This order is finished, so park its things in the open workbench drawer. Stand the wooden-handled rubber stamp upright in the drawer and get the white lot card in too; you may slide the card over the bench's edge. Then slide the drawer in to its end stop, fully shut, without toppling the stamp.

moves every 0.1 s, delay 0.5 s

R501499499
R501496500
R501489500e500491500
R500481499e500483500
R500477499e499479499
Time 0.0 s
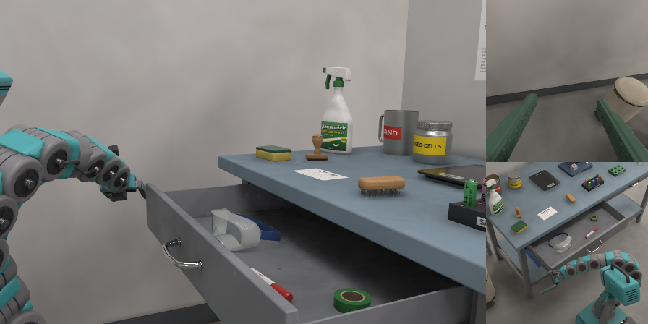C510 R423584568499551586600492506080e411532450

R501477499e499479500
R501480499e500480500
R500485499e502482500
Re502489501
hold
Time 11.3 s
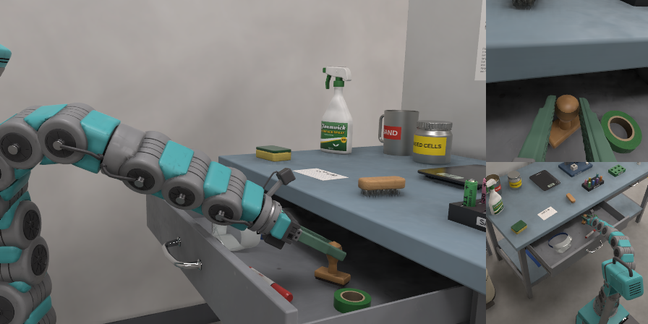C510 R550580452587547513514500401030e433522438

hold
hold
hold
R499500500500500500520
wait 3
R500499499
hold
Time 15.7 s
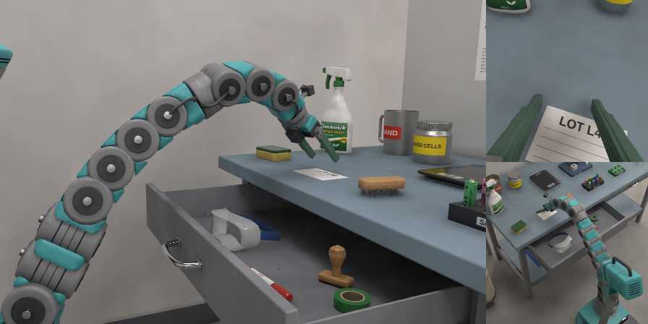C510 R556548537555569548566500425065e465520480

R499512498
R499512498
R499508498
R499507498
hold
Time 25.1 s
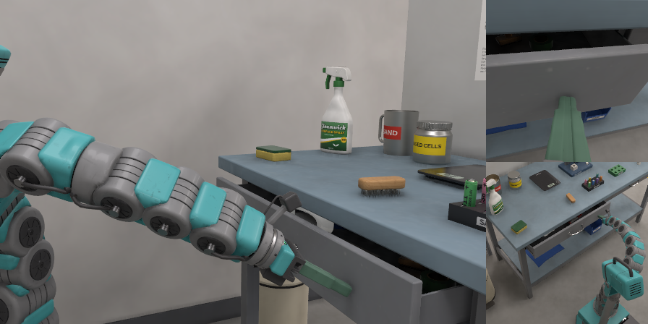C510 R549584424586548516517502402000e433532412

R512499506
R510499505
R510499505500500499500
R508500505
R504500503
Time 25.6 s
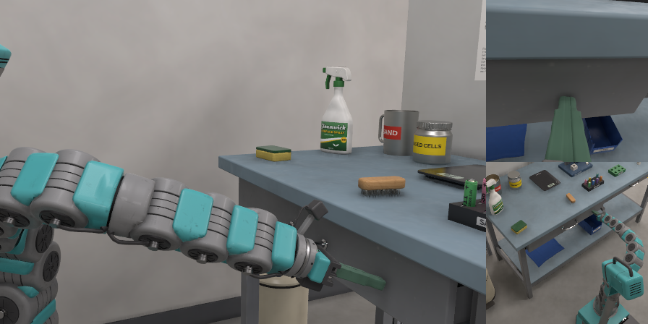C510 R564584430590538521522501403000e443540408

hold
hold
hold
hold
hold
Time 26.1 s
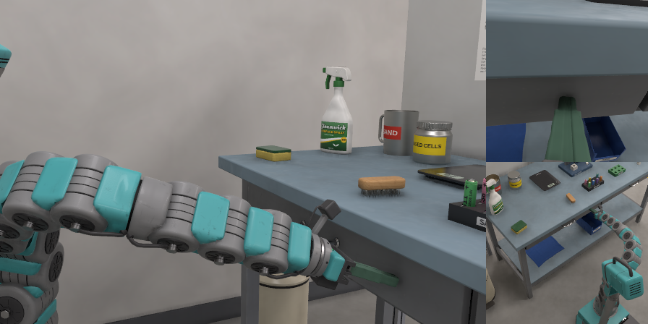C510 R569584433591536522523500403000e447541410

R499498501
hold
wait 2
R494498497
R486497494500500500512
R477496490500500502500
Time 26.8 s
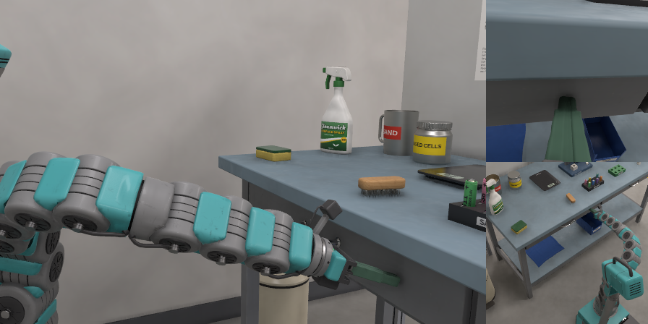C510 R569584433591536521523500403000e447541410

R469495487499500504540
R462492483498500507540e467480500
R458489481498501510540e465475506
R460490481498502511540
R465492485498501510540
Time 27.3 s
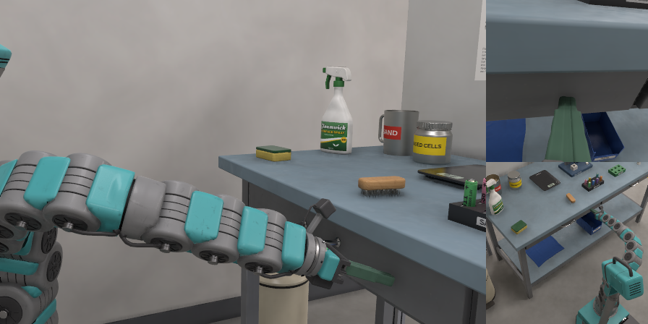C510 R563583431591536521522501403000e442539408

R475493489498500507540
R483494492499500505537
R492497496
R498499499
R500500500
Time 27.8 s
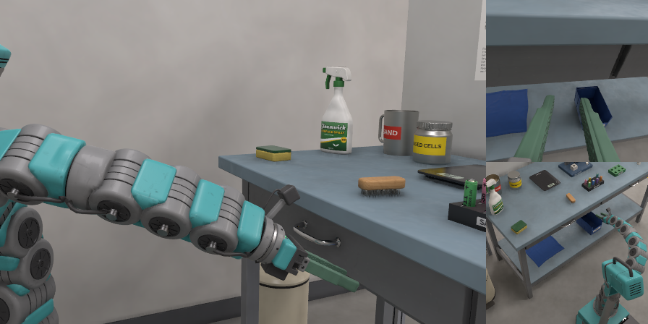C510 R543579422585550518520500402043e425528411

hold
hold
hold
hold
hold
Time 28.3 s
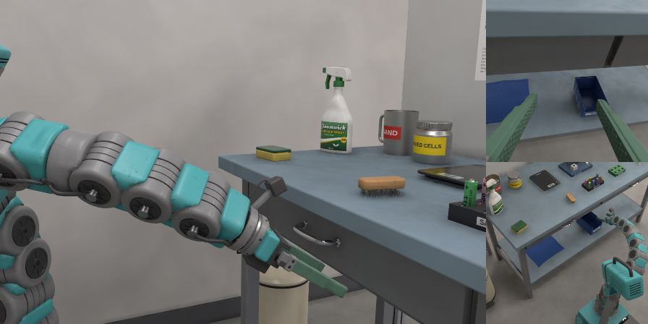C510 R539578419582554517520500402080e422526413

hold
hold
hold
hold
hold
